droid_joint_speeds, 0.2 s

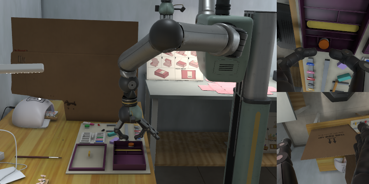R joints 10 136 42 138 -72 65 74, 279 -250 433, 0 0 -100, 0 100 0, 126, tips 0 -75 145, 23 74 147, 0 74 147, -23 74 147. L joints 102 48 -124 118 -65 0 -19, 421 249 44, -7 -2 -100, 99 8 -7, 21, tips 0 21 129, 23 -102 130, 0 -18 131, -23 -103 129. Torso joints 678. Base. Camera 385 1426 565, 1 -96 -27, -100 -2 3

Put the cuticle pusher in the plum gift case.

[0.00, 0.00, -0.01, 0.00, 0.00, 0.00, -0.01, 0.00, 0.000, 0.000, 0.000, 0.000, 0.000, 0.000, 0.000, 0.000, 0.000, 0.000, 0.000, 0.000, -0.06, -0.17, 0.06, -0.08, 0.01, 0.03, 0.10, 0.88, 0.000, -0.023, 0.000, 0.000, 0.000, 0.000, 0.000, 0.017, 0.000, 0.000, 0.000, 0.000, 0.000, 0.000, 0.000, 0.00]
